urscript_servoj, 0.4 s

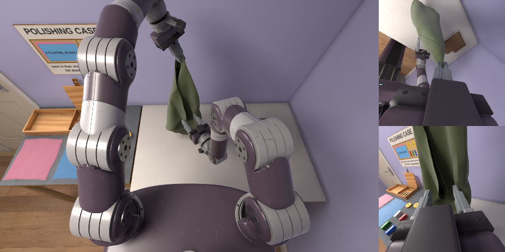R joints -17 52 56 81 -14 -94 -3, 496 0 1133, 85 52 -9, 52 -86 0, 54. L joints -8 43 2 50 -157 -83 -137, 574 35 1425, -1 -38 -92, 61 -73 30, 3. Torso joints 989. Base. Head 0 58. Camera 14 0 1850, 53 0 -85, 0 -100 0
servoj([-0.2928, 0.9099, 0.9799, 1.4204, -0.2518, -1.6456, -0.0447]) # right
rq_move(108) # right
servoj([-0.1330, 0.7464, 0.0267, 0.8719, -2.7488, -1.4543, -2.3876]) # left
rq_move(246) # left
set_torso([0.989])
set_base([0.000, 0.000, 0.0000])
set_head([0.0017, 1.0106])

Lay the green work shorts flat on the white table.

servoj([-0.3066, 0.9333, 0.9475, 1.3811, -0.2373, -1.6026, -0.0331]) # right
servoj([-0.1324, 0.7462, 0.0260, 0.8713, -2.7482, -1.4555, -2.3868]) # left
rq_move(255) # left
set_base([0.000, 0.000, -0.0003])
